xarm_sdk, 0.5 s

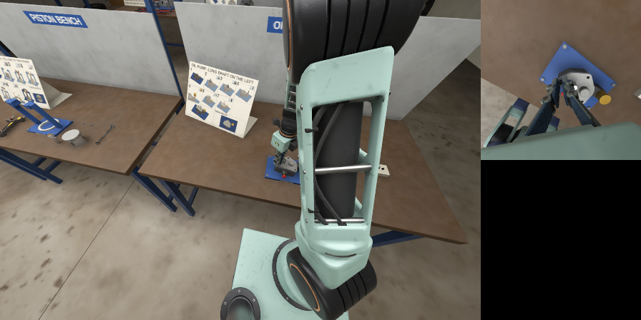R 428 75 83, 0 -1 -100, 77 -64 0, 8. Base. Camera -9 151 672, 56 13 -82, 22 -98 0
arm.set_servo_cartesian([427.9, 75.0, 82.6, 179.9, 0.4, 50.5])
arm.set_gripper_position(50)
base.move(0.0, 0.0, 0.0)

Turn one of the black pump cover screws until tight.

arm.set_servo_cartesian([428.1, 75.0, 82.6, 180.0, 0.2, 47.5])
arm.set_gripper_position(143)
